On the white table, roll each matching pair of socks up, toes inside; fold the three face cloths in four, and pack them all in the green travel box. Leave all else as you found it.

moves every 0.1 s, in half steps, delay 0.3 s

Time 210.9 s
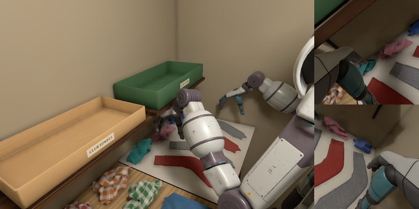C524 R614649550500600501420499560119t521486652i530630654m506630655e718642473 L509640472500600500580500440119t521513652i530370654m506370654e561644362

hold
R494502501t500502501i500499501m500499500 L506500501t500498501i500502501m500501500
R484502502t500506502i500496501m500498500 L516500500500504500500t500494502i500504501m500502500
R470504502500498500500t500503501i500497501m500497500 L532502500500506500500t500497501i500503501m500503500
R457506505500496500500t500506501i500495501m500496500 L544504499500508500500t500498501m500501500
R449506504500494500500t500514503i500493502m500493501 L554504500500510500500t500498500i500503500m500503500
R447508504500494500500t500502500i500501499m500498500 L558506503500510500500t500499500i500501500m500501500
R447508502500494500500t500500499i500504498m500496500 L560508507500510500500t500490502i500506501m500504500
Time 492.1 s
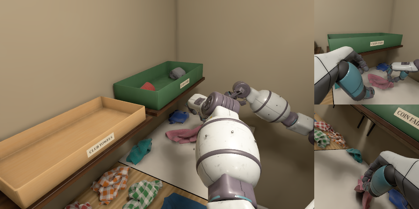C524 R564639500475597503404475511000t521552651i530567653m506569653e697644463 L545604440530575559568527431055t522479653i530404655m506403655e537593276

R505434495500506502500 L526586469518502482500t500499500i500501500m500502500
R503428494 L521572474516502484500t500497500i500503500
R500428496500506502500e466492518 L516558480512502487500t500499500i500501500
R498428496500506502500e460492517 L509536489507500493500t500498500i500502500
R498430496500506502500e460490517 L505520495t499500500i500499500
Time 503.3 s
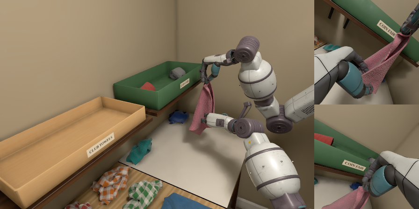C524 R557578494479593530447464576000t521552651i530567653m506569653e647629476 L567626479518540590598499480034t521469653i530415655m506414654e605652322

Lt499500500i500499500
Lt500496499i500502500m500502500
Lt500497499
L502500502t500497500i500503500m501505500
Lt500499500i500501500m501500500
Lt500502500m501500500
Lt500501500m499500500
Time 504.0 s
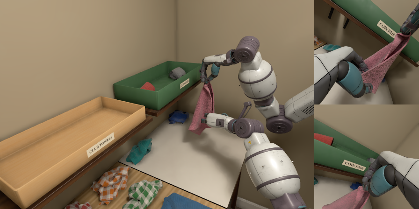C524 R557578494479593530447464576000t521552651i530567653m506569653e647629476 L567626479518540590598499480027t521465653i530419654m506417654e605652322

Lt500497500i500502500m500502500
Lt500499500
Lt500497500i500503500m500504500
Lt500497500m500501500
Lt500501500i500500501
Lt500501500i500499500
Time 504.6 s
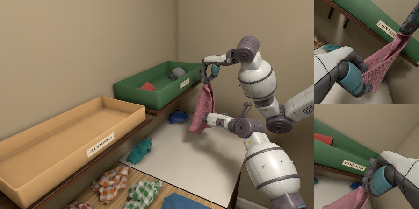C524 R557578494479593530447464576000t521552651i530567653m506569653e647629476 L567626479518540590598499480024t522464653i530421654m506419654e605652322

Lt500498500i500502500m500502500
L500500502t500501500m500501500
Lt500497500i500503500m500504500
Lm500501500
Lt500501500
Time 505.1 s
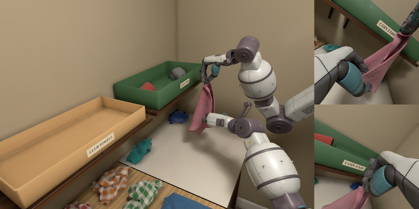C524 R557578494479593530447464576000t521552651i530567653m506569653e647629476 L567626480518540590598499480020t522462653i530423655m506421654e605652322

Lt500498500m500502500
Li500502500m500501500
Lt500501500i500501500
Lt500498500i500502500m500503500
Lt500499500m499500500
Lt500494499i500504499m500501500
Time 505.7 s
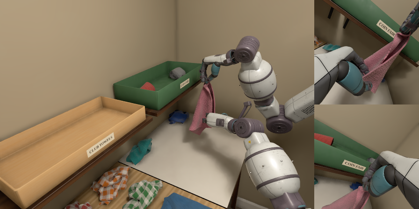C524 R557578494479593530447464576000t521552651i530567653m506569653e647629476 L567626480518540590598499480016t522461653i530426655m506424654e605652323

Lt500499500i500501500m500502500
Lm501500500
Lt500497499i500502499m500502499
Lt500500501i500502500m500502500
L500500502t500499500i500499500m500501500
Lt500499500i500501500
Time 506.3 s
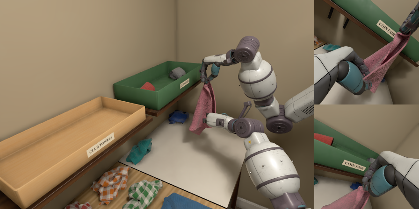C524 R557578494479593530447464576000t521552651i530567653m506569653e647629476 L567626480518540590598499480011t522458653i530428655m506426654e605652323

Lt501492497i500505498m500502499
Lt501489497i500508498m500503499
hold
hold
Li500505498
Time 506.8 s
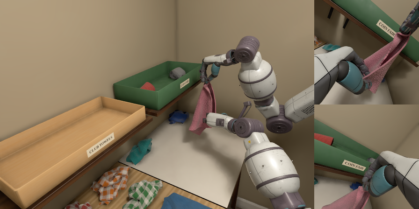C524 R557578494479593530447464576000t521552651i530567653m506569653e647629476 L567626480518540590598499480003t522453652i530432653m506428654e605652323

Li500506498m500502500
Lt500493498
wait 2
Lt500493498i499507498
hold
Lm500501500
Lt500492498
hold
Li500507498
Lt501491497m500501499
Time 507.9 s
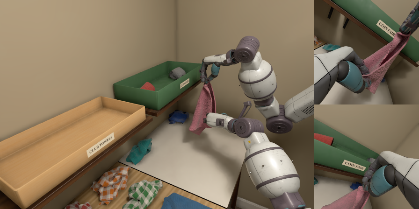C524 R557578494479593530447464576000t521552651i530567653m506569653e647629476 L567626480518540590598499480000t522452652i530432654m506432653e605652323

Li500508497
R500502502 L496500498498502502500
R500504504 L485496490496506504500m500501500
R501508506 L472492483493510507500
R501512506500502500500 L459488473489514509500e401470466
R501514508 L451486468487516511500e386460460
R501514510 L449482468484516512500e384454460
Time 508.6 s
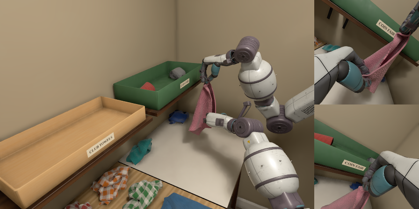C524 R557579494479593530447464576000t521552651i530567653m506569653e648629476 L566625479520542588598501478000t522452652i530432654m506433653e599651321

R503516510502500500500 L453484470484516512500e394450463
R505516511 L457482473486516512500e401448466
R505516511502502502500 L459482475486516514500
R503516510 L462484477488516515500
R503516508 L464482480488516515500
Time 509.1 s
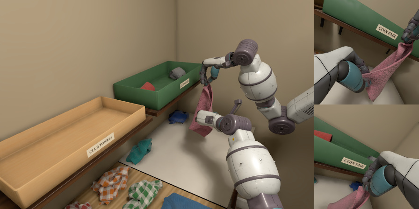C524 R558582497480593531447463577000t521552651i530567653m506569653e653631475 L554622471526554580594507465000t522452652i530432654m506433653e572640312

R503516508502500500500 L470482484488514515500
R503518508 L473480489488514515500
R505516511 L477480491490514515500
R505518511502500502500 L479480493492514515500
R505518509 L482480496492512515500
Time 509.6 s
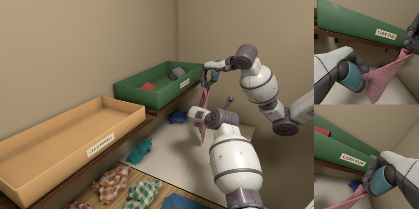C524 R559586499479592532448462577000t521552651i530567653m506569653e657633475 L546618466527566570587515453000t522452652i530432654m506433653e555627307

R505518509 L484480498492512515500
R505516509502500500500 L484478498492512517500
R503518510 L486478500492512517500
R503518508502500502500 L488478501492512519500
R505518509 L486476498494512519500
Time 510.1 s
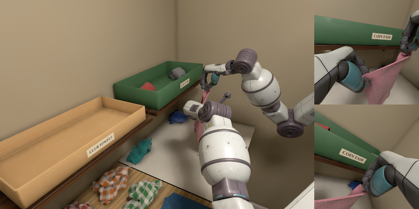C524 R560590501478592533449461576000t522552651i530567653m506569653e663635474 L541613464525574562579522442000t522452652i530432654m506433653e544618306

R507520509502500502500 L488476499494512519500
R505518509 L490476499494512519500e468462502
R505518509504498500500 L492474501495512522500e468462502
R505520509 L492474501495512522500e472466501
R505522509502498502500 L494474501495512522500
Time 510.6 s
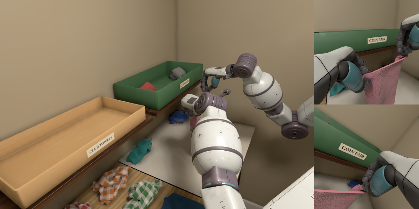C524 R561595504477591534449459576000t522552651i530567653m506569653e668637473 L537608464518581555568531433000t522452652i530432654m506433653e536609307

R503516506m500499500 L496474502498510520500
R504514504502498502500t500494503i500503502m500502502 L498482502498508516500
R502510502t500497503i500500502m500499502
Rt500498502i500499501m500498501
Rt500503500i500495500m500496500 L500500500
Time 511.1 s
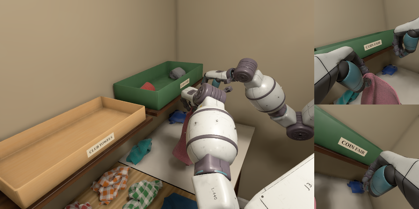C524 R562600506475590535449457574000t521552651i530567653m506567653e675639472 L535602464508585551555540426000t522451652i530432654m506433653e530603308

Rt501504499i500496499m500499500
Rt501509497i500494498m500498499
Rt501512496i500493497m500497499
Rt500504499i500498499m500499500
Rt501502499m500501500
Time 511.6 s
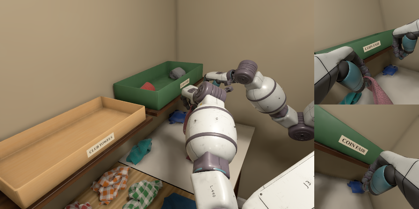C524 R562600506475590536448456574000t521550653i530566655m506566654e675639472 L535601464506586551553540425000t522451652i530432654m506433653e530602308

hold
hold
hold
Rt501503500
hold
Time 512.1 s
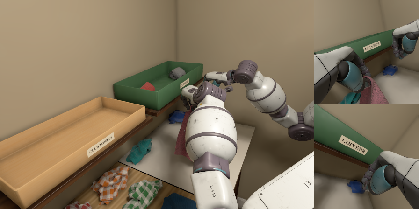C524 R562600506475590536448456574000t521551652i530566655m506565654e675639472 L535601464507586551553540425000t522451652i530432654m506433653e530602308

hold
hold
Rt500502499
Ri500498499
hold
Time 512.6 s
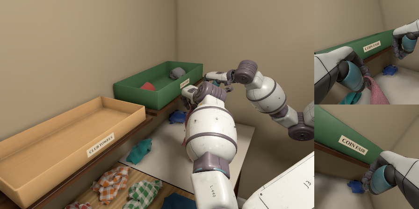C524 R562600506475590536448456574000t521552653i530566655m506565654e675639472 L535601464507586551553540425000t522451652i530432654m506433653e530602308

hold
hold
hold
Ri499497499
hold
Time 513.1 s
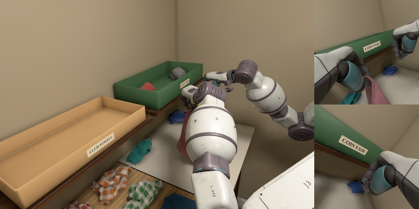C524 R562600506475590536448456574000t521552653i530566654m506566654e675639472 L535601464507586551553540425000t522451652i530432654m506433653e530602308

hold
hold
hold
hold
hold
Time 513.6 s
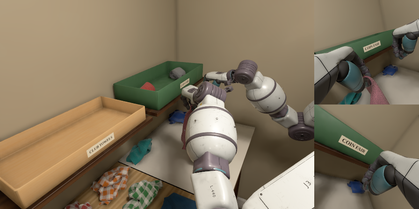C524 R562600506475590536448456574000t521551653i530566654m506566654e675639472 L535601464507586551553540425000t522451652i530432654m506433653e530602308

hold
hold
hold
hold
hold
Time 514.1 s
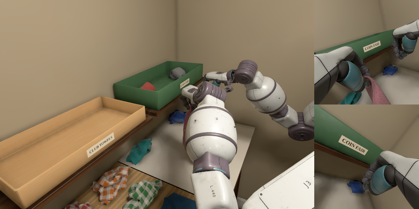C524 R562600506475590536448456574000t521551653i530566654m506566654e675639472 L535601464507586551553540425000t522451652i530432654m506433653e530602308

hold
hold
hold
Ri500498499
hold
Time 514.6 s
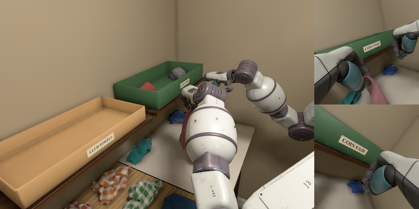C524 R562600506475590536448456574000t521551653i530566654m506566654e675639472 L535601464507586551553540425000t522451652i530432654m506433653e530602308

hold
hold
Ri500498500
hold
hold
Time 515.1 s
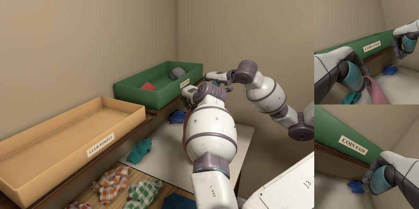C524 R562600506475590536448456574000t521552653i530566654m506566654e675639472 L535601464507586551553540425000t522451652i530432654m506433653e530602308

Ri500497499
hold
hold
hold
hold
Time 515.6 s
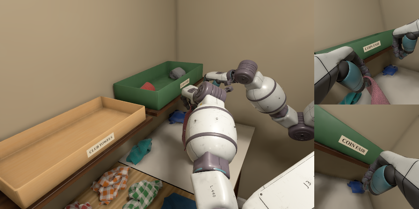C524 R562600506475590536448456574000t521552653i530566655m506566654e675639472 L535601464507586551553540425000t522451652i530432654m506433653e530602308

hold
hold
hold
hold
hold
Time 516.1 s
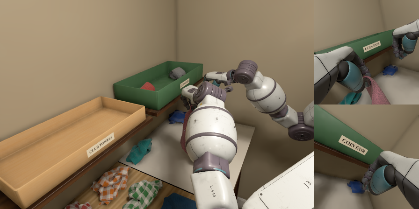C524 R562600506475590536448456574000t521551653i530566655m506566654e675639472 L535601464507586551553540425000t522451652i530432654m506433653e530602308

hold
hold
hold
hold
hold
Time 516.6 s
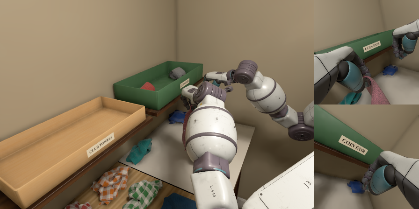C524 R562600506475590536448456574000t521551653i530566655m506566654e675639472 L535601464507586551553540425000t522451652i530432654m506433653e530602308

hold
hold
hold
hold
hold
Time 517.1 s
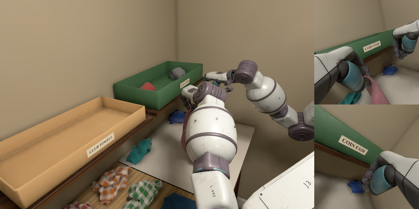C524 R562600506475590536448456574000t521551653i530566655m506566654e675639472 L535601464507586551553540425000t522451652i530432654m506433653e530602308

hold
hold
R506504497496498504500 L498492500498498504500
R513508493491496507500 L496484498493496507500
R523516489485492510500t501500500i500500499m500501501 L496476498487492511500
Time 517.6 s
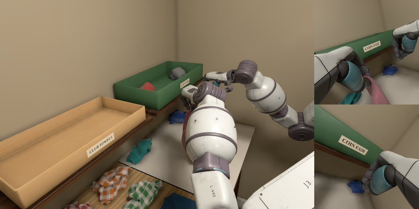C524 R562600506475590536448456574000t521551653i530566655m506566654e675639472 L535601464507586551553540425000t522451652i530432654m506433653e530602308

R530524485480490512500t501498500i500501500m500502501 L496474496484490512500
R532530482476490513500t501493500i500505500m500506500 L495474495482490512500
R528530481476492515500t501496500i500502500m500503500 L493474495482490512500
R526528481478492516500t500494500i500505500m500505500 L492474497482490514500
R526530483478492514500t500497500i500502500m500502500 L495476495482490514500
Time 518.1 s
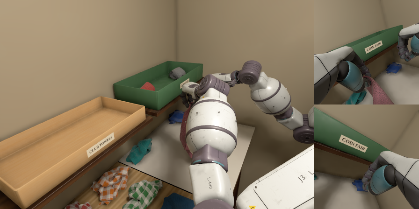C524 R566604503467591524447461575000t521550653i530567654m506567654e685643467 L534597463497590544554538425000t522451652i530432654m506433653e526599314

R526530483478492514500t500495500i500505500m500505500 L495478495482490514500
R524528483476492515500t500498500i500502500m500502500 L496478496482492514500
R524530483478492516500t500495500i500505500m500505500 L496482498482492514500
R522530481478492516500t500498500i500503500m500502500e559506465 L496484498484494514500
R520530480478494516500t500495500i500505500m500505500e557504464 L495484495484494512500
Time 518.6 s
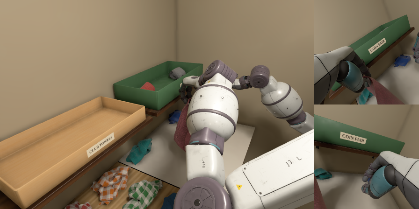C524 R572611497454589503446469578010t521543653i530573654m506573654e699646457 L531591462484594530557533425000t522451652i530432654m506433653e522593325

R516528480478496516500t500498500i500502500m500502500 L497486494484494512500
R515528478478496516500t500495500i500505500m500505500 L496484496484494514500
R513532475478496516500t500498500i500502500m500502500 L496488496484494514500e488470535
R511532473476498515500t500494500i500505500m500505500 L496488496482494514500
R509530471476500515500t500497500i500502500m500502500 L498486498482494512500
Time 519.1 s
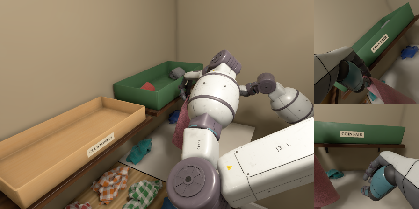C524 R576618491443581484445477580019t521538653i530578654m506578654e712648447 L530587460472595516557530423000t522451652i530432654m506433653e519588334

R508530471476500515500t500495500i500505500m500505500 L498490498484494512500
R506530468476502517500t500498500i500502500m500502500 L496492496484494512500
R504528466476502517500t501495500i500505500m500505500 L496492496484494514500
R502528466478502516500t501498500i500502500m500502500 L498492498484496512500
R501524474480502514500t500496500i500504500m500503500 L498494498487496511500
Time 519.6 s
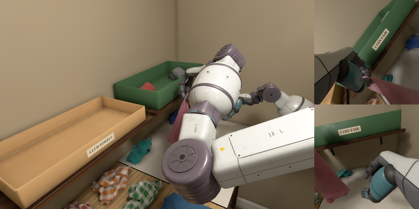C524 R578625483434568468446486583031t521533653i530583654m506584654e721649433 L529584458461592501558526422000t522451652i530432654m506433653e516582342

R500518482485502510500 L498496498491496507500
R499510490m500502500
hold
hold
hold
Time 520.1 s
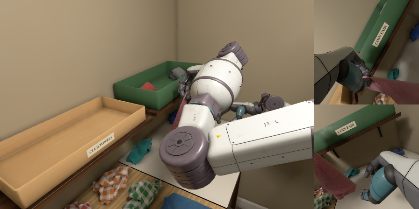C524 R578630476426553459449494586039t521528653i530588654m506588654e724649422 L528583457453588490558523422000t522451652i530433654m506433653e516579347

hold
hold
hold
R502498500
hold
